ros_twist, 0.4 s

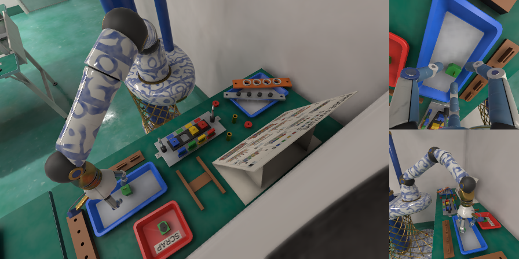R 460 -372 67, 0 1 -100, -100 7 0, 50, tips 0 -33 146, 28 16 146, -29 16 147. Base. Camera 746 -204 678, -46 26 -85, 57 82 -5

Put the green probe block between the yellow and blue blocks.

twist: {linear: {x: -0.013, y: 0.044, z: -0.073}, angular: {x: 0.00, y: 0.00, z: 0.00}}
gripper: {position: 0.050}
thumb: {thumb_x: 0.000, thumb_y: 0.000, thumb_z: 0.000}
index: {index_x: 0.000, index_y: 0.000, index_z: 0.000}
middle: {middle_x: 0.000, middle_y: 0.000, middle_z: 0.000}
cmd_vel: {linear: {x: 0.000, y: 0.000}, angular: {z: 0.000}}
